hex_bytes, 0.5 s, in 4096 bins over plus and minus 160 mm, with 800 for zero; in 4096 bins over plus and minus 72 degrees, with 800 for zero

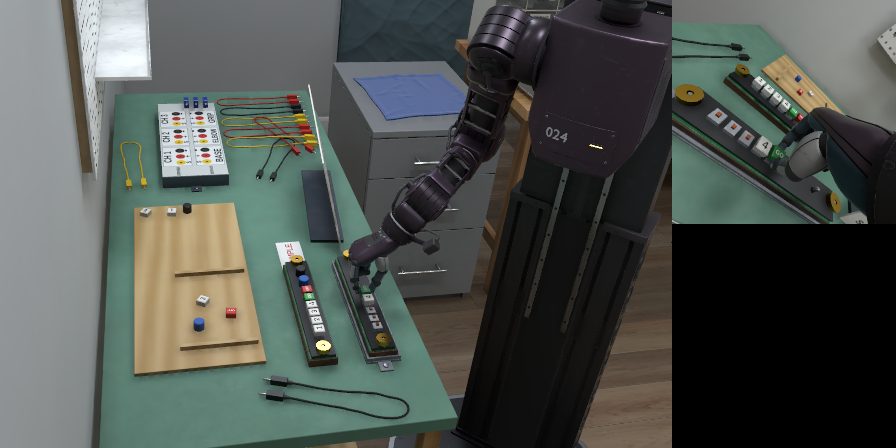R 114 844 1099, 0 100 -1, -98 0 -19, 5, tips 12 26 104, 13 50 105, 5 38 52, -8 36 47, -18 34 43. Base. Camera 896, 4 54 84, 100 -7 0

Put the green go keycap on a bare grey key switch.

7FE7F485B800800800FFF800800800800800800800800800800800800800800800800800800
